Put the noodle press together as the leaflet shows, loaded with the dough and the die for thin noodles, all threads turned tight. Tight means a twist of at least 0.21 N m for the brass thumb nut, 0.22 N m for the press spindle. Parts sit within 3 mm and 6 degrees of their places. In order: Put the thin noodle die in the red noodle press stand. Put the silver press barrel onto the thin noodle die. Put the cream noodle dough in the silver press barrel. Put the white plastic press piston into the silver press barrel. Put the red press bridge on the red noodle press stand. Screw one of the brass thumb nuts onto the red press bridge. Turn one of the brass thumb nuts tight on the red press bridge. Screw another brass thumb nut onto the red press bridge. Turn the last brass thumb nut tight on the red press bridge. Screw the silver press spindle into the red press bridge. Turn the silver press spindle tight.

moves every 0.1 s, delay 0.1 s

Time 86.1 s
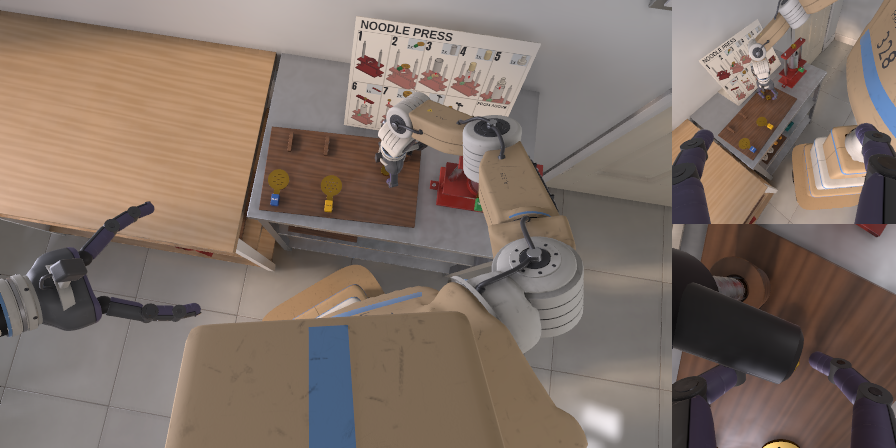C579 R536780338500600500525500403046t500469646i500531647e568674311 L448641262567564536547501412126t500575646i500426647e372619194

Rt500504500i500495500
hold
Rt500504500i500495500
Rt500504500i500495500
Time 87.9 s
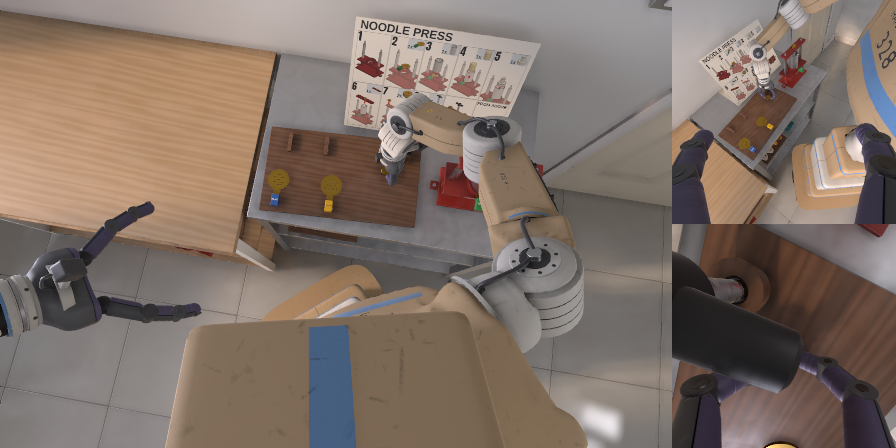C579 R536780338500600500525500403022t500480645i500519646e568674311 L448641262567564536547501411126t500575646i500426647e372619194

hold
hold
R500498500
hold
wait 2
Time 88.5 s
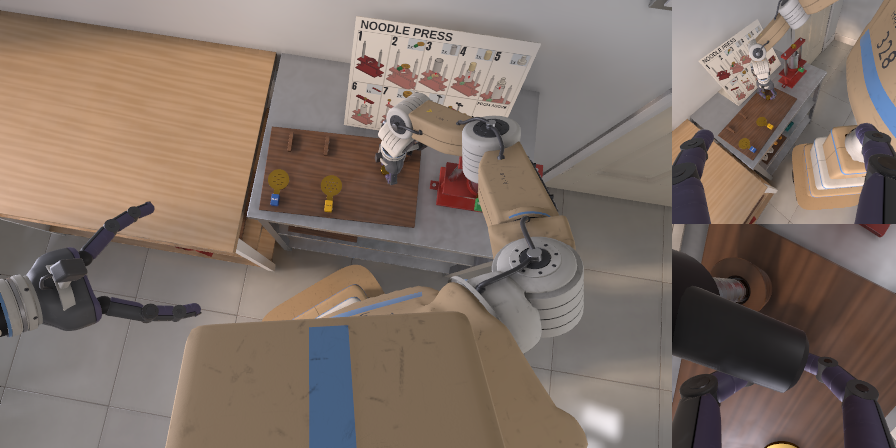C579 R536780338500600500525500403022t500480645i500519646e568674311 L448641262567564536547501411126t500575646i500426647e372619194

R501490499
R501480499500497500500
R501467499500487500500
R501457498499476500500
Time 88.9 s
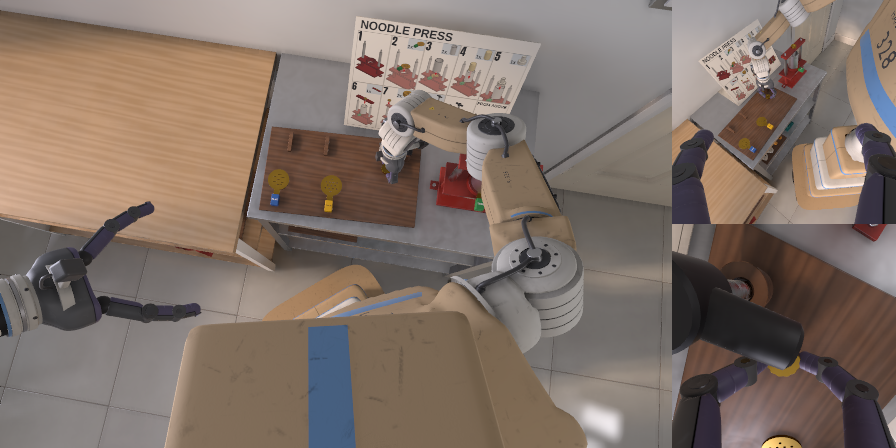C579 R536775338500600501528500404022t500480645i500519646e572671313 L448641262567564536547501411126t500575646i500426647e372619194

R502449498499466500500
R504445498499461500500
R512447496500460500500
R520448494500459500500
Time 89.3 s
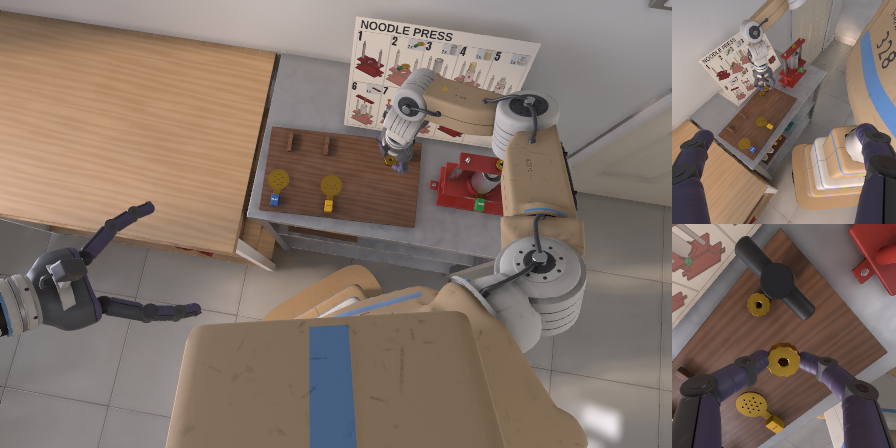C579 R537754338500600501569501428022t500480645i500519646e582658317 L448641262567564536546501411126t500575646i500426647e372619194

R527453491499460499500e527464503
R532454490499458499500e530459500
R536457489499459499500e533460494
R537459489499459500500e534466488
